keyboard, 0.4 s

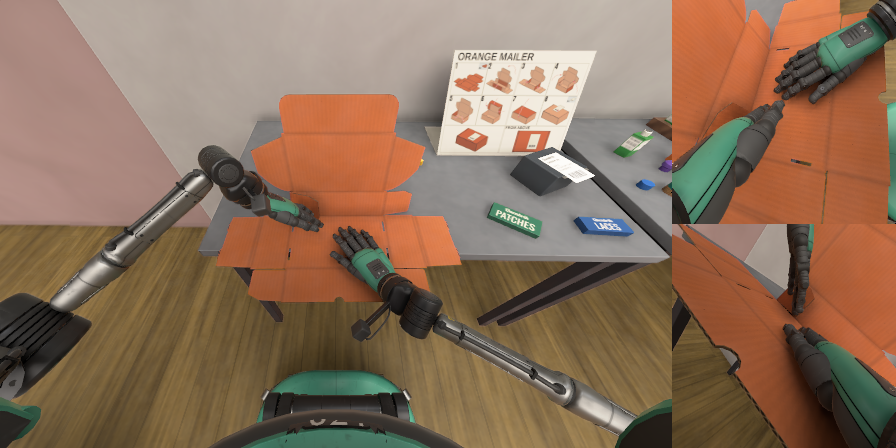R 47 527 260, -18 92 36, -45 -40 80, 29, tips 56 104 74, 27 143 96, 5 153 101, -18 146 96, -40 122 85. L -121 439 287, -13 95 -30, -75 -29 -59, 29, tips 55 -104 74, 27 -144 97, 5 -152 105, -18 -146 94, -40 -123 85. Base. Head 0 43. Camera 1255, 0 79 61, 100 0 0

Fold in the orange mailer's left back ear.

R> x15 index -1 -1 1 ring 0 -1 1 L> a28 r59 s6 k2 e3 l3 middle 0 1 2 ring 0 1 4
